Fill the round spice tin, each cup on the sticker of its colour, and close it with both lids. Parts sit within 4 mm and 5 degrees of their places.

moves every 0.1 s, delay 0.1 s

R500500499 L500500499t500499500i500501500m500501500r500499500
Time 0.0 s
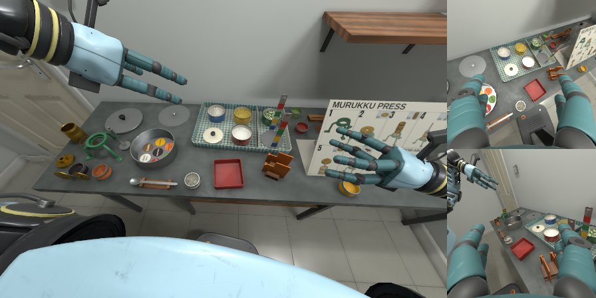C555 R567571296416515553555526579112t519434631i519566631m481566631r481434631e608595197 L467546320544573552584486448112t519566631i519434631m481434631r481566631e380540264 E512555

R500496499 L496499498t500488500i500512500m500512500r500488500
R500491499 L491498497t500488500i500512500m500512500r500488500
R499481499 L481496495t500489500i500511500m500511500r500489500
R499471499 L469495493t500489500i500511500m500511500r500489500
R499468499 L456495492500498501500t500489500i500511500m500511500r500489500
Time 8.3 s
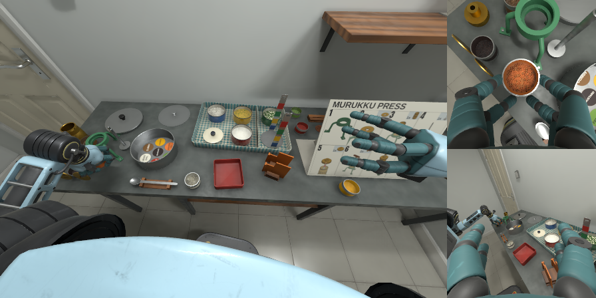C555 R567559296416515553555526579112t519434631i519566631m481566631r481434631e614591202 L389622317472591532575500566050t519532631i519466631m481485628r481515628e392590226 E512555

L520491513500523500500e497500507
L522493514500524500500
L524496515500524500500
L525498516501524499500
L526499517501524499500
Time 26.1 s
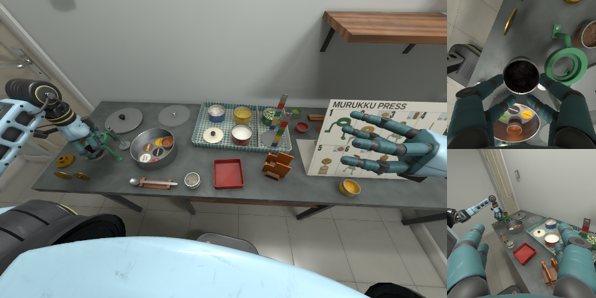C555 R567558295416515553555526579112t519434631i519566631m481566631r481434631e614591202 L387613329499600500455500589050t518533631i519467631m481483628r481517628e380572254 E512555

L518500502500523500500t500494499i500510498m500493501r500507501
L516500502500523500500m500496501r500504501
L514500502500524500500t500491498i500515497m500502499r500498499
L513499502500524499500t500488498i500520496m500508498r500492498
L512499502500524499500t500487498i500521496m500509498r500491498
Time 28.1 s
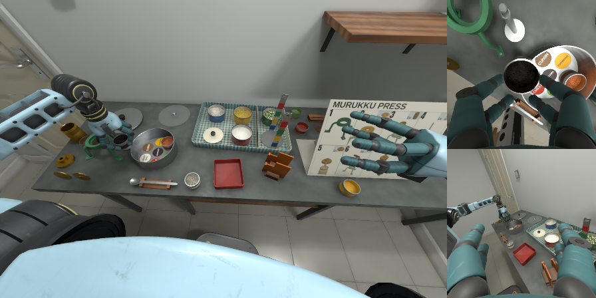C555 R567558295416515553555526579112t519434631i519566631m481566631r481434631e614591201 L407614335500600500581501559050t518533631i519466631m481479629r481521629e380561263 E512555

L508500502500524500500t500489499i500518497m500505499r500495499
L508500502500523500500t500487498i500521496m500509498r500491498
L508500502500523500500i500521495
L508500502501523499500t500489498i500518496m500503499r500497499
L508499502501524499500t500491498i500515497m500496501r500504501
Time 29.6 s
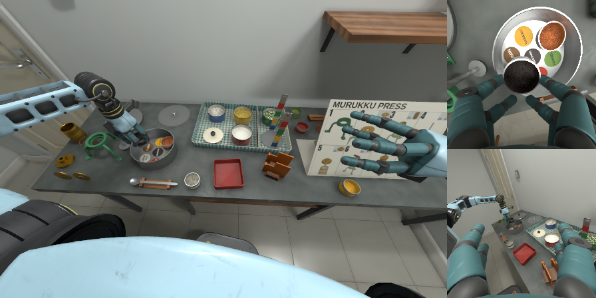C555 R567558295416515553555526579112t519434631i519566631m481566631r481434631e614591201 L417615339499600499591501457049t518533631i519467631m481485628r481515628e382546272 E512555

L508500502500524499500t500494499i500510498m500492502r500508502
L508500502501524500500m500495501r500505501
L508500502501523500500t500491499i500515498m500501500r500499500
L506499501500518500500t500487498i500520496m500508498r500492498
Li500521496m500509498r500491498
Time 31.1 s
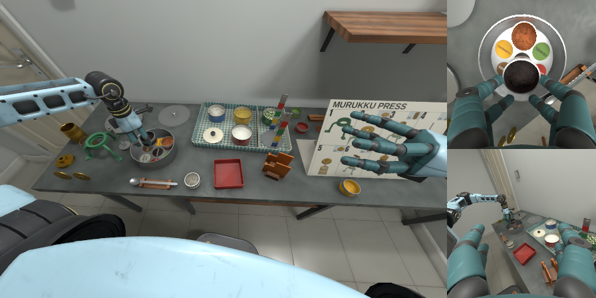C555 R567558295416515553555526579112t519434631i519566631m481566631r481434631e614591201 L422616340499600500557500418049t518533631i519467631m481482629r481518629e385541277 E512555

Lt500490498i500517496m500499500r500501500
L500499500500501500500t500492499i500514498m500495502r500505502
Lt500493499i500511498m500493502r500507502
Lt500494500m500494502r500506502
Lt500492499i500513498m500498500r500502500
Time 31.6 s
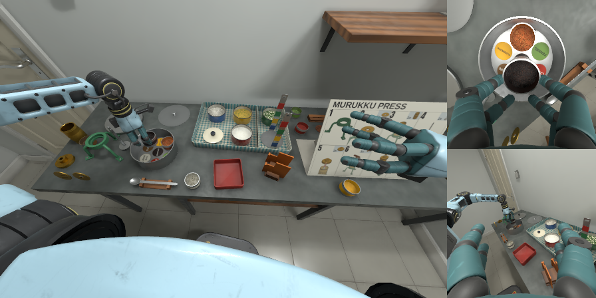C555 R567558295416515553555526579112t519434631i519566631m481566631r481434631e614591201 L423616341499600500555500416050t519533631i519466631m481480629r481520629e385540277 E512555

L499502498501500499500t500490499i500516497m500503499r500497499
L499506497502500497500t500488498i500519496m500506498r500494498
L498514496503500497500
L498523496503500497500t500489498i500518496m500502499r500498499
L499528497502500497500t500491498i500516497m500498500r500502500e498509499
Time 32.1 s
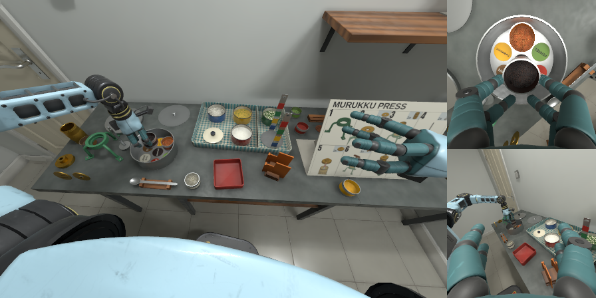C555 R567558295416515553555526579112t519434631i519566631m481566631r481434631e614591201 L422619340502600502555500416050t518533631i519467631m481483628r481517628e384542276 E512555

L500529499t500492499i500514498m500496502r500504502e502505506
L501527500t500493499i500513498m500496502r500504502
L502524500t500491499i500515498m500499501r500501501
L502519500
L501515500t500492499i500513498
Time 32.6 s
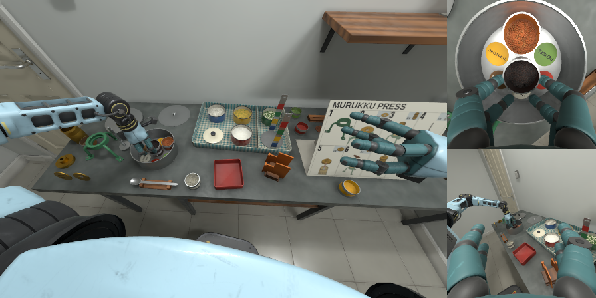C555 R567559295416515553555526579112t519434631i519566631m481566631r481434631e614591201 L422631340504600503555500416050t519533631i519467631m481480630r481520630e385544278 E512555

L501509499t500496500i500506499
L500505499t500501500i500499500m500499500r500501500
L500501499t500503500i500497500m500497500r500503500
Lt500505500i500496500m500495500r500505500
Lt500507500i500493500m500485501r500515501
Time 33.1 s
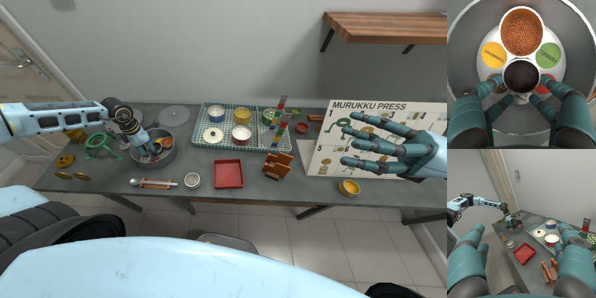C555 R567559295416515553555526579112t519434631i519566631m481566631r481434631e614591201 L423635340504600503555500416055t518535631i519464631m481479630r481521630e386544280 E512555

Lt500503500i500496500m500486501r500514501
Lt500499500i500500499m500489501r500511501
Lt500498500i500502500m500494501r500506501
Li500502500
Lm500498500r500502500
hold
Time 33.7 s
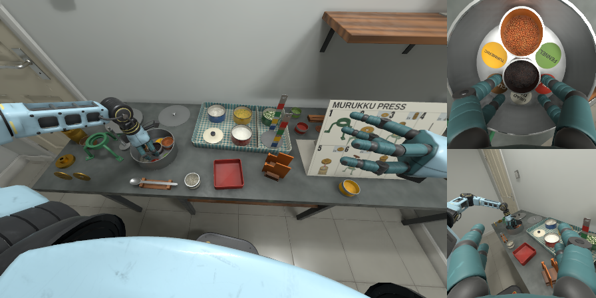C555 R567559295416515553555526579112t519434631i519566631m481566631r481434631e614591201 L423635340504600503555500416059t518538631i519462631m481463631r481537631e386544280 E512555

hold
L500494499
L500486499
L500474499
L503466497500501501500t500504500i500496500m500496500r500504500
L515467488499505502500
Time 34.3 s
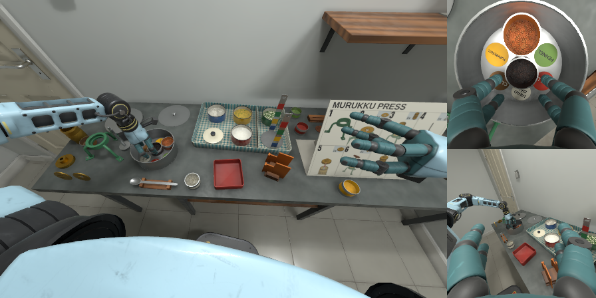C555 R567559295416515553555526579112t519434631i519566631m481566631r481434631e614591201 L423629340504600503555500416059t518538631i519462631m481462631r481538631e385544278 E512555

L529474477498510503500
L542485466497513504500
L550494460497515505500
L554500456497515505500e517479523
L555502456497515505500
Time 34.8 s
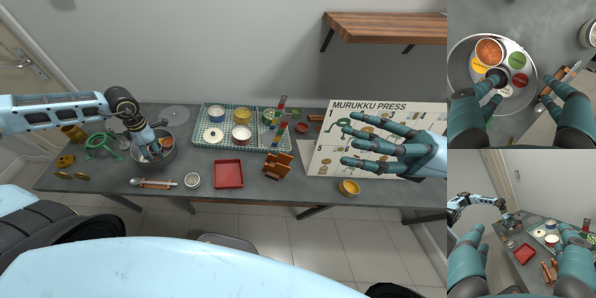C555 R567559295416515553555526579112t519434631i519566631m481566631r481434631e614591201 L437621329499600501541501409067t518542631i519459631m481459631r481541631e385541278 E512555

L555504456497515504500
L554505456497514504500
L550507459498513503500
L545508463498512503500
L534508471498509501500
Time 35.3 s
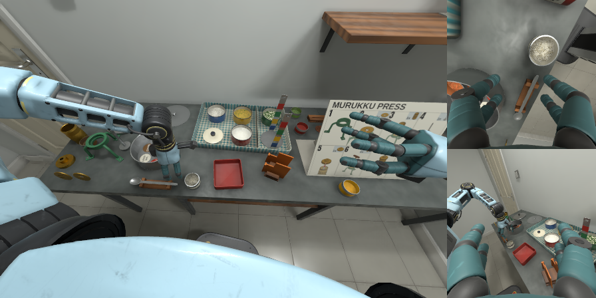C555 R567559295416515553555526579112t519434631i519566631m481566631r481434631e613591201 L459623312491600499521501402067t518542631i519459631m481459631r481541631e399530293 E512555

L523507480499506500500
L512504489499503500500
hold
hold
L499500499
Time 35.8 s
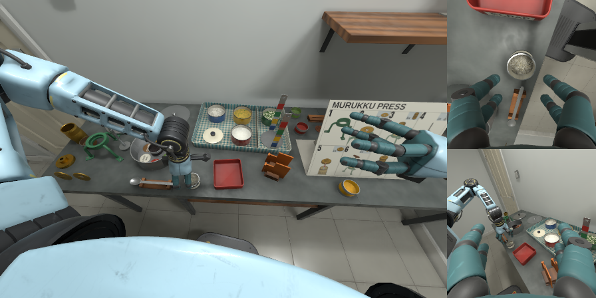C555 R567559295416515553555526579112t519434631i519566631m481566631r481434631e613591201 L467625305489599499514500401067t518542631i519459631m481459631r481541631e411527301 E512555

L499500499
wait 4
L499500499
hold
hold
L499505500
L499510500500500499500
L499518500
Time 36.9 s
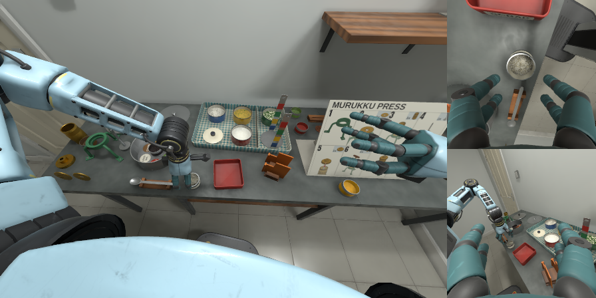C555 R567559295416515553555526579112t519434631i519566631m481566631r481434631e613591201 L467625305489599498514500401067t518542631i519459631m481459631r481541631e410527301 E512555

L499523499e504513508
L499522499
L499518499
L500510499
hold
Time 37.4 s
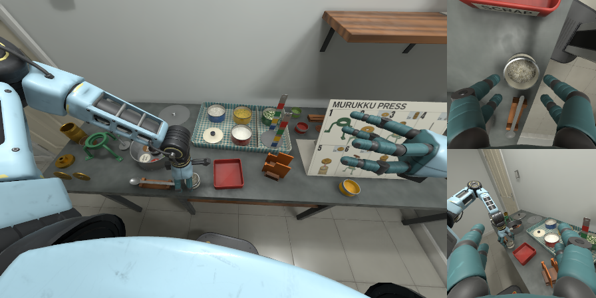C555 R567559295416515553555526579112t519434631i519566631m481566631r481434631e614591201 L467633306490599498514500401067t518542631i519459631m481459631r481541631e413531304 E512555

hold
L499500499t500495500i500506500m500506500r500494500
Lt500489500i500512500m500512500r500488500
Lt500488500
Lt500497500i500504500m500505500r500495500
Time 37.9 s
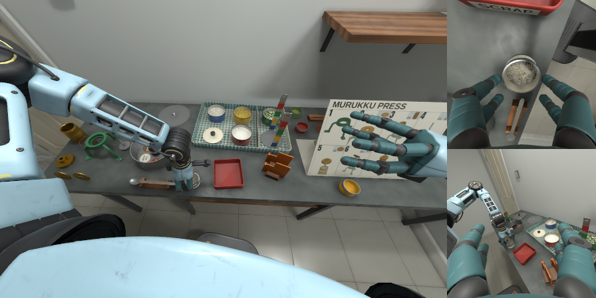C555 R567559295416515553555526579112t519434631i519566631m481566631r481434631e613591201 L467635306490599498514500401057t518537631i519463631m481463631r481537631e413532304 E512555

Lt500496499i500509499m500508499r500492499
Lt500492498i500516497m500513497r500487497
Lt500490498i500517497m500514497r500486497
Lt500486498i500520496m500513497r500487497
Li500521496
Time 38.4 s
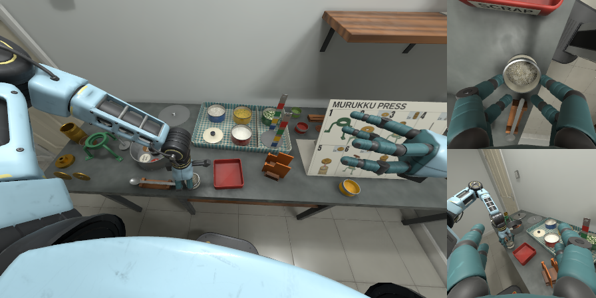C555 R567559295416515553555526579112t519434631i519566631m481566631r481434631e613591201 L467635306490599498514500401050t518533631i519467631m481479629r481521629e413532304 E512555

Li500520496
Lt500489499i500517497m500498501r500502501
Lt500492499i500513498m500494502r500506502
Lt500494499i500511498m500491502r500509502
L500497499t500495499i500508499m500491502r500509502
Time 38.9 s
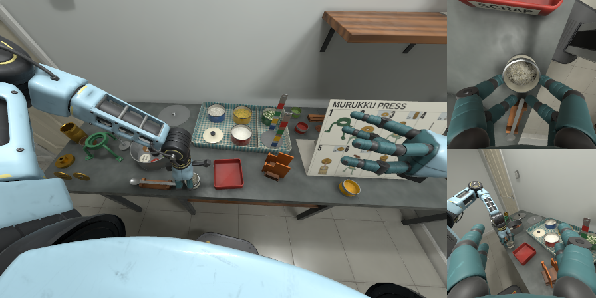C555 R567559295416515553555526579112t519434631i519566631m481566631r481434631e613591201 L467635306490599498514500401050t518533631i519467631m481484628r481516628e413532304 E512555

L500492499i500507499m500493501r500507501
L499483500501499500500t500492499i500512498m500501500r500499500
L496471501501496500500t500489498i500518496m500508498r500492498
L489462505501493500500t500487497i500521495m500511497r500489497
L478456510500490500500i500521495
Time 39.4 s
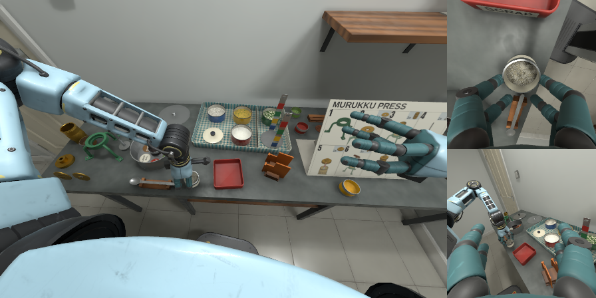C555 R567559295416515553555526579112t519434631i519566631m481566631r481434631e613591201 L466630306490599499516500401050t518533631i519466631m481479630r481521630e411529302 E512555

L465461516500488500500t500489498i500519496m500502499r500498499
L453472521500488500500t500491499i500515497m500496501r500504501e453514458
L446485525499488500500t500493499i500512498m500493502r500507502e455525459
L442493527499489501500t500494499i500510498m500492502r500508502e461532462
L442498528500489501500i500510499
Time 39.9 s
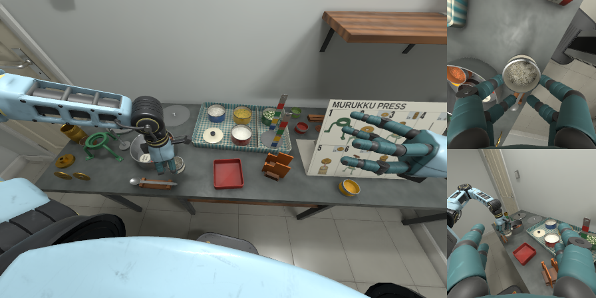C555 R567559295416514553555526580112t519434631i519566631m481566631r481434631e613591201 L452616313491600497531500405050t519533631i519466631m481482628r481518628e393531286 E512555

L441500527500490502500t500491499i500515498m500501500r500499500
L441500527501490502500t500488498i500520496m500507498r500493498
L441500527500490502500t500487498i500521496m500509498r500491498
L444500525500490501500m500506498r500494498
L450500523500491501500t500489498i500518496m500501500r500499500
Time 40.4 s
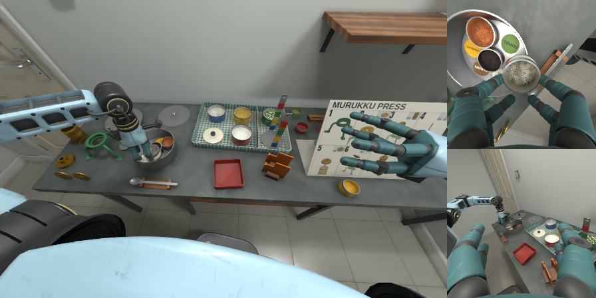C555 R567559295416515553555526579112t519434631i519566631m481566631r481434631e614591201 L428615325492600496545500411050t518532631i519467631m481483628r481517628e382546272 E512555

L460500518500493501500t500492499i500514497m500495501r500505501
L471500512501495502500t500494499i500512498m500492502r500508502
L482500507t500495499i500510498m500492502r500508502
L491499503
Lt500491499i500515497m500502500r500498500
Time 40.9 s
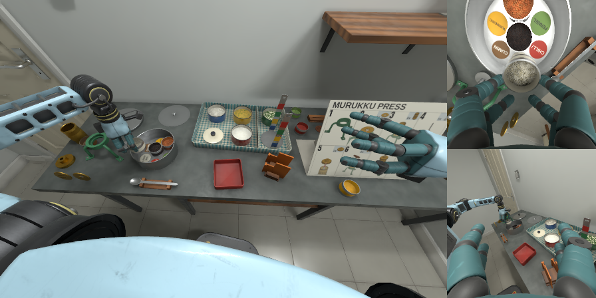C555 R567559295416515553555526579112t519434631i519566631m481566631r481434631e614591201 L412615333492600495554500416050t519533631i519466631m481479629r481521629e380553268 E512555

Lt500487498i500520496m500508498r500492498
Lt500486498i500521496m500509498r500491498
Lt500487498
L500501499t500490499i500516497m500499500r500501500
L500505498500499499500t500493499i500513498m500494501r500506501
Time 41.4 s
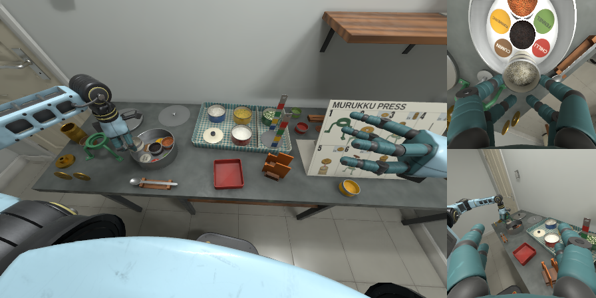C555 R567559295416515553555526579112t519434631i519566631m481566631r481434631e614591201 L411615333491599495554501416049t519532631i519467631m481485628r481515628e380553268 E512555

L500510498501498498500t500494500i500511499m500492502r500508502
L499514497501498497500t500495500i500509499m500492502r500508502
L498516497t500493499i500511498m500497501r500503501
L497516497t500490498i500516497m500503499r500497499
L498516498t500488498i500520496m500508498r500492498
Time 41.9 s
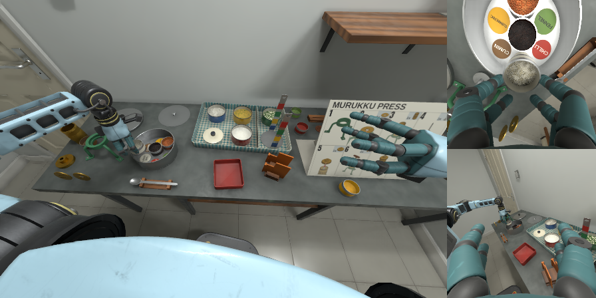C555 R567559295416515553555526579112t519434631i519566631m481566631r481434631e614591201 L411620333494600495556500417051t518533631i519466631m481477630r481523630e380555267 E512555

L499516498501500500500t500488498m500508498r500492498
L500517499t500489498i500519496m500504499r500496499
L500520498t500491498i500515497m500498500r500502500
L500521499t500493499i500512498m500494501r500506501e503485510
L500521499t500495500i500510499m500492502r500508502e503485512
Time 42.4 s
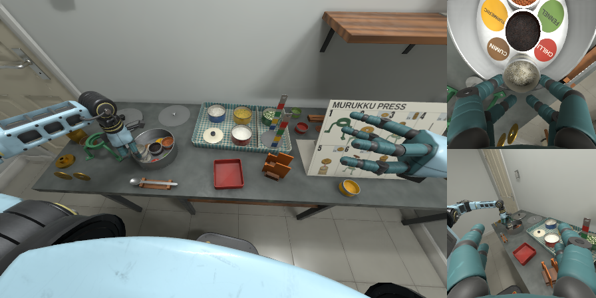C555 R567559295416515553555526579112t519434631i519566631m481566631r481434631e614591201 L410627332494600496556500417050t519533631i519467631m481484628r481516628e380554268 E512555

L500517499t500496500i500507499m500495501r500505501e504487510
L500511499t500498500i500502500m500501500r500499500e503493508
Lt500500499i500499500m500504499r500496499e501497502
Lt500503500i500497500m500502499r500498499
Lt500505500i500495500m500498500r500502500
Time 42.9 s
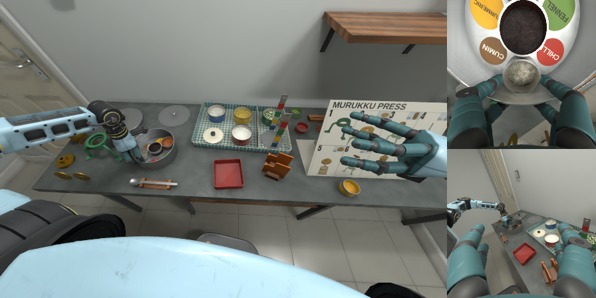C555 R567559295416515553555526579112t519434631i519566631m481566631r481434631e614591201 L410634332494600496556500417052t518534631i519465631m481480629r481520629e381549272 E512555

Lt500507500i500493500m500485501r500515501
Lt500503500i500497500m500484502r500516502
Lt500499500i500501500
Lm500493501r500507501
hold
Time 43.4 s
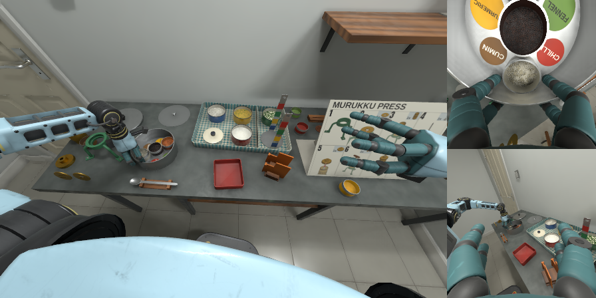C555 R567559295416515553555526579112t519434631i519566631m481566631r481434631e614591201 L410634332494600496556500417063t518539631i519460631m481467631r481533631e381549271 E512555

Lm500498500r500502500
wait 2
L500493499
L501486499
L501475499500499500500
L502466498500498500500t500504500i500496500m500495500r500505500
